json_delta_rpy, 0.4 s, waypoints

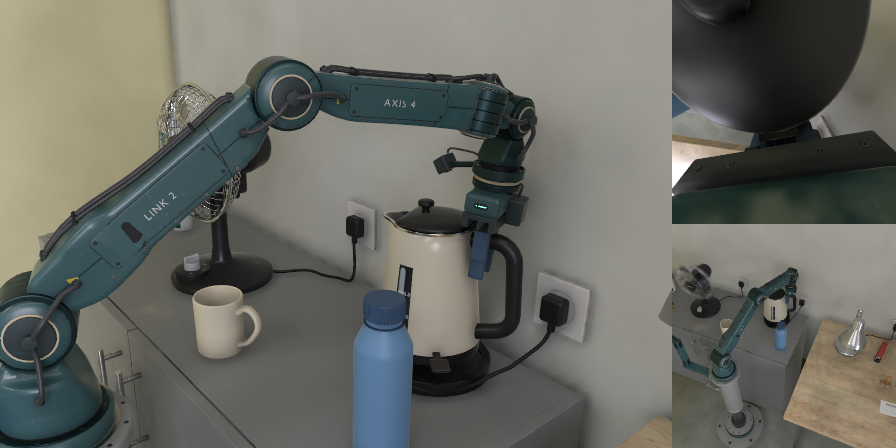R 556 -160 180, -5 8 -100, 92 38 -2, 24. Camera -115 -686 536, 58 74 -33, 79 -61 0

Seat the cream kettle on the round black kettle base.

{"arm": {"position": {"x": -2.0, "y": -9.8, "z": 0.2}, "rotation": {"roll": 0.5, "pitch": 0.5, "yaw": -2.4}, "grip": 0.00}}
